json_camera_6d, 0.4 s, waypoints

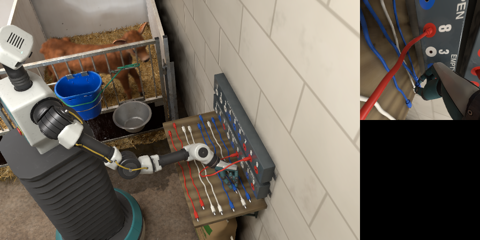R 234 290 1479, 28 95 12, 93 -30 22, 0, tips 15 38 124, 15 61 127, 7 44 63, -10 41 57, -22 41 51. Base. Camera 1350, -5 -67 -74
{"arm": {"position": [0.234, 0.290, 1.479], "rotation": [-0.246, -0.045, 0.968, 0.928, -0.298, 0.222], "gripper": 0.000, "thumb": [0.015, 0.038, 0.124], "index": [0.015, 0.061, 0.127], "middle": [0.007, 0.044, 0.063], "ring": [-0.010, 0.041, 0.057], "little": [-0.022, 0.041, 0.051]}, "base": [0.000, 0.000, 0.000]}

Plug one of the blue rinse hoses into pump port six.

{"arm": {"position": [0.215, 0.227, 1.465], "rotation": [-0.462, 0.063, 0.885, 0.772, -0.464, 0.435], "gripper": 0.000, "thumb": [0.018, 0.063, 0.114], "index": [0.021, 0.032, 0.115], "middle": [0.007, 0.045, 0.062], "ring": [-0.011, 0.043, 0.055], "little": [-0.021, 0.041, 0.051]}, "base": [0.000, 0.000, 0.000]}
